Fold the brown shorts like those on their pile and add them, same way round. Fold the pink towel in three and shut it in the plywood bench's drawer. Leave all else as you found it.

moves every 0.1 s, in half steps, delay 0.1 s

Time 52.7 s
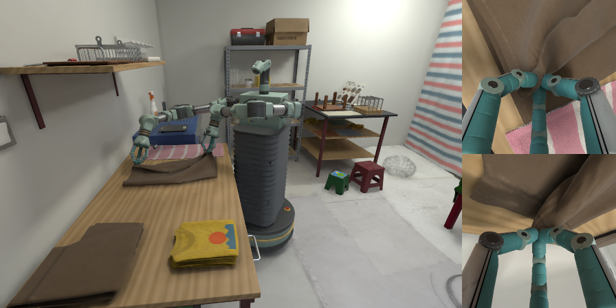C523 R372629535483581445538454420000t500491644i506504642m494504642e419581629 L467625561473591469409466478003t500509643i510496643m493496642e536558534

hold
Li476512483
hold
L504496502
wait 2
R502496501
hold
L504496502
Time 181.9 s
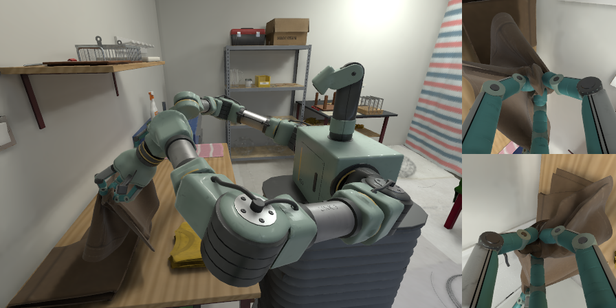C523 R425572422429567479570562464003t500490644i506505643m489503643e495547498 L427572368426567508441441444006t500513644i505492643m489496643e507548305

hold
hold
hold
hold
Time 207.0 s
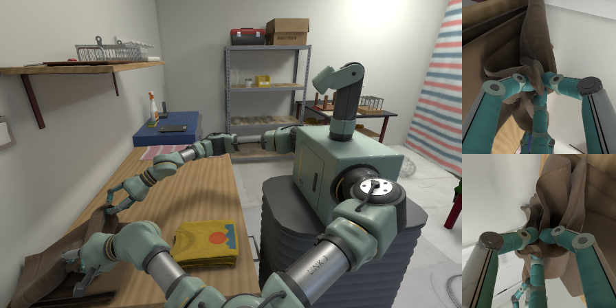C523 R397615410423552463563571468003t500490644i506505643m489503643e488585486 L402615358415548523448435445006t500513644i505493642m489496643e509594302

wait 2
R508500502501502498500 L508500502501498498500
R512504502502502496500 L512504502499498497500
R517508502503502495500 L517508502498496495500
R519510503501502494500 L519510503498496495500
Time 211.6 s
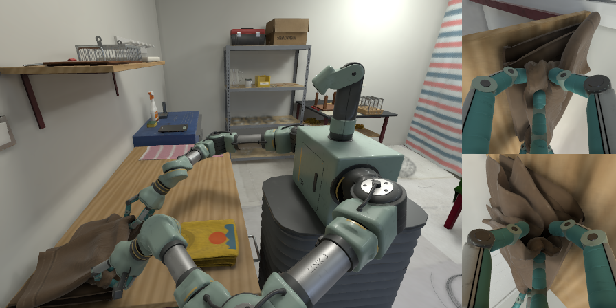C523 R413630413433570475574559467032t500476647i521512647m479512647e489584488 L419630358428568509440445442033t500525646i522488647m479488646e509592300

R504494505 L504492500t500504500i506497500m491494501
R504492505t500496500i504502500m496502500 L504492500499500497500t500504500i502499499m492495500
R504492505 L504492500t500504500i500499500m493495500
R505492503499500497500t500495500i505503500m495503500 L505492498t500504500i501499500m497498500
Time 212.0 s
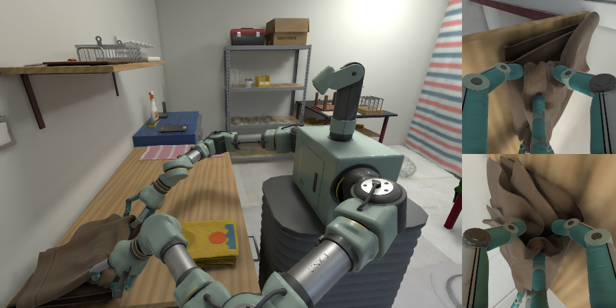C523 R413629413433570475574559467040t500472647i524514647m476514647e489584489 L419629357428569509440445442048t500530647i527485647m470482647e509591300

R505492503t500497500i503501500m497502500 L507492499t500505500i503498500m499500500
R507490504t500495500i504502500m496502500 L507490499m501501500
R509488505501500498500t500497500 L507488499501500498500t500504500i504498500m500500499
R511486506501500498500t500496500i504503500m496502500 L509486500
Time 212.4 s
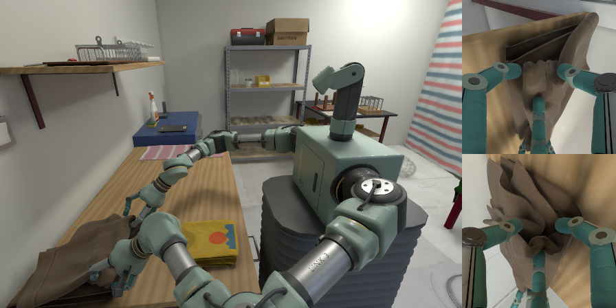C523 R414628414434571475575558467050t500467647i529516647m471516647e489583490 L420628357429570509440446442054t500535647i530483647m469482647e509591300

R513482505500500496500 L513482500500500496500t500504500i503498500m497499500
R515478506t500496500i504502500m496503500 L516478499
R517474507500500496500m497502500 L518474500500500496500t500504500i503498500m496498500
R521472507t500495500i504502500m496502500 L522472500500500496500i503498500
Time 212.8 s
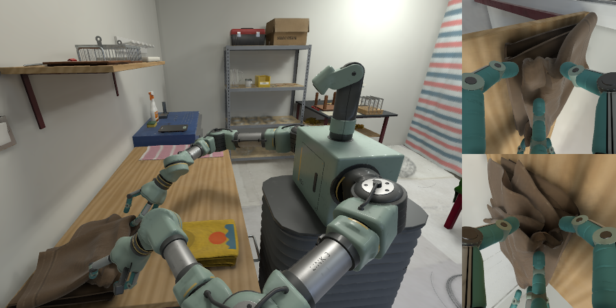C523 R416626415435572475576556467059t500462647i533519647m467519647e489581491 L421626357430571509439447442061t500539647i533481647m466481647e509588299

R523470508500500496500t500497500 L522470500500500496500t500503500i503498500m497498500
R523468508500500496500t500496500i504502500m496502500 L525466500500500496500t500503500i503498500m497498500
R524466506 L524466501m498499500
R518474505 L520474501
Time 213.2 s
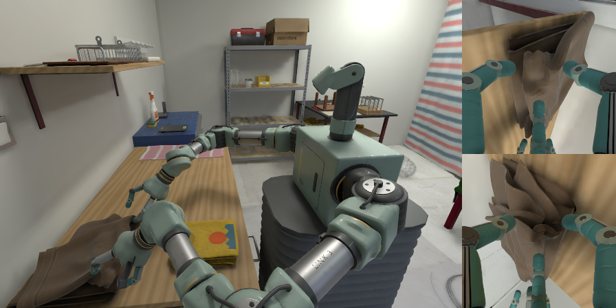C523 R419621416437574475577555467068t500458647i537521647m464521647e489578493 L425621357432573509437448442069t500543647i536479647m463479647e510585297

R512484502501500498500 L512484502501500498500
hold
L503496499
hold
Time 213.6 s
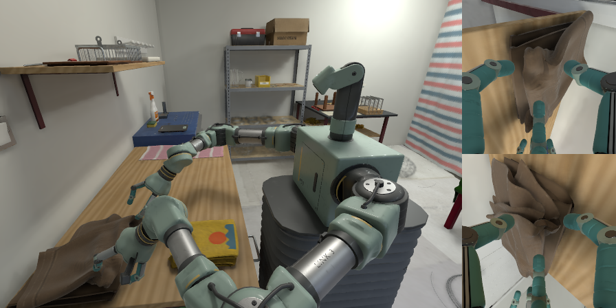C523 R420620416438574475577554467070t500457647i537521647m463521647e490577493 L426620357432573509437449441069t500543647i537479647m463479647e510584297

hold
R501492503497502496500t500498500i501501500m499501500 L503492499504498497500t500502500i502499500m498499500
R501488503495506493500t500496500i503502500m497502500 L504486497507496495500t500503500i503498500m497498500
R498484504490510488500 L503482495509494491500
R499482502489512487500t500497500i503502500m497502500 L503480495512494490500t500504500i503498500m497498500
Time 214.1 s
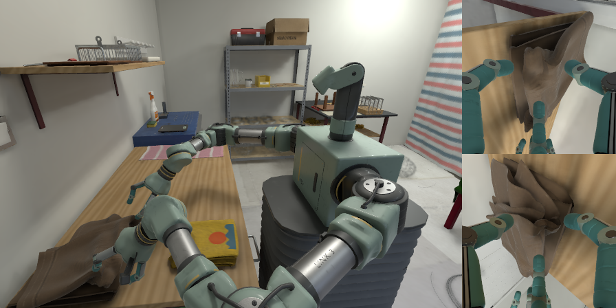C523 R420619416439575475578552465074t500455647i539522647m461522647e489576493 L426619357433574510437451440074t500545647i539478647m461478647e510583297

R498480504489512487500t500498500 L504480493512492490500t500503500
R498480504488514485500t500497500i503502500m497502500 L504478493515492490500t500504500i503498500m497498500
R497478505488514485500t500497500m497502500 L504478493515490490500i503498500m497498500
R498476504486516484500t500496500i503502500m497502500 L502476492515490488500t500503500i504498500m496498500
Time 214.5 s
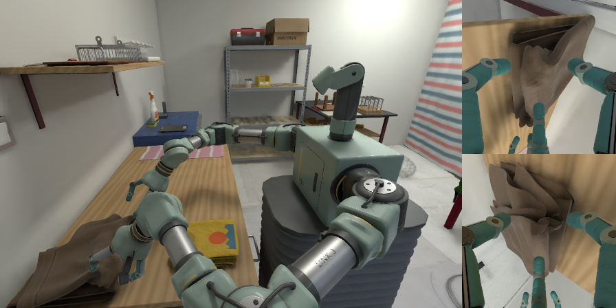C523 R420617417443578474579543457080t500452647i542524647m458524647e489575492 L427616356437577513437459434081t500549647i542476647m458476647e510582296

R497474505485516481500t500496500i503502500m497502500 L503474490516490486500t500503500
R497474505483518480500t500496500i504502500m497502500 L503472490517490484500t500504500i503498500m497498500
R497472505483518480500t500496500i504503500m496502500 L504472488519490485500t500504500i504498500m496498500
R497472505482520479500t500496500i504502500m496502500 L504472488519488485500t500503500
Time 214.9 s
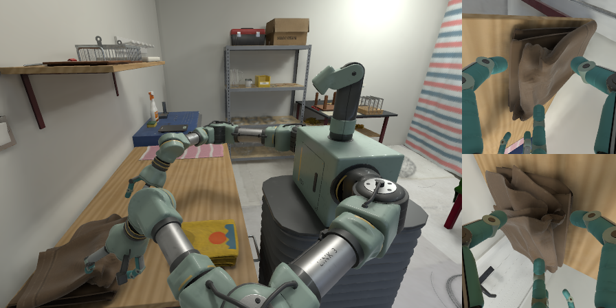C523 R419613417449581473578532447089t500447647i545526647m455526647e489573491 L427613354442580516438470427089t500553647i545474647m455474647e510580296

R497472505482520479500t500496500i504502500m495502500 L504470488519488485500t500504500i504498500m496498500
R495472506483520477500t500496500i504502500m496502500 L504468488520488483500t500504500i503498500m497498500
R496472507483520477500t500495500i504503500m496503500 L504468488520488483500t500505500i505497500m495497500
R495472506483520477500i504502500m497502500 L504468488520488483500i503498500m497498500
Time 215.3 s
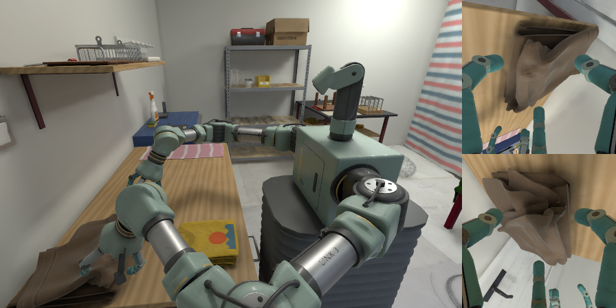C523 R418609418455584470575517436100t500442647i550529647m450529647e488572490 L427609353448583521441483421099t500558647i550471647m450471647e510578296

R496472507482520479500t500496499i504502499m496502499 L505472491520488483500t500505500i505497500m496497500
R497472505482520479500i503502499 L505472491519490485500t500503500i502499500m498499500
R497474505483518480500t500496500i504502500m496502500 L505474491519490485500t500504500i504498500m496498500
R497476505485518481500t500498500i502501500 L505474491518490487500
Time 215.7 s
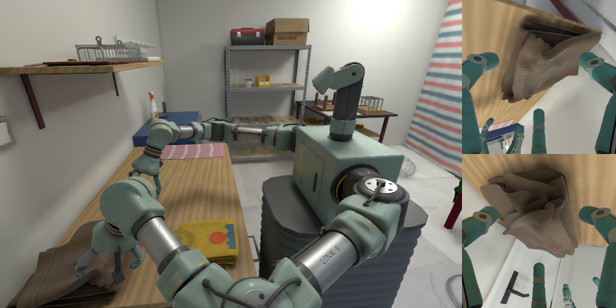C523 R417606419462586466569502427109t500437646i554531647m446531646e488570489 L428605351454584527445497417108t500563647i554469647m446469647e509576296

R497476505486516484500t500496500i503502500m496502500 L503474490516490486500t500504500i504498500m496498500
R497478505486516484500 L505476491515490488500
R499480506488514485500t500496500i503502500m497502500 L504478493513492489500t500504500i503498500m497498500
R500482504488512485500 L504480493513492489500m497498500
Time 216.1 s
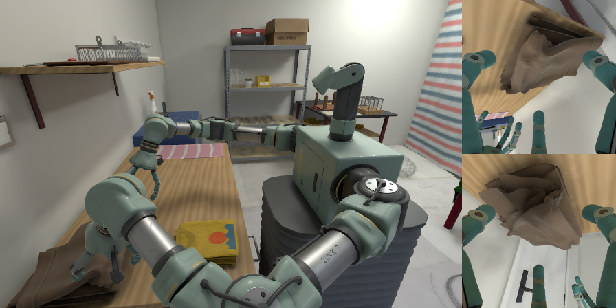C523 R417603419467587463561490422118t500433646i558533647m442533647e487569487 L428601350458585532450508414117t500567647i558467647m442467647e509575296

R500482504489512487500t500497500i503502500m497502500 L504480493512492490500t500503500i503498500m497498500
R498482504489512487500 L503482495511494492500
L504486497507496495500
hold
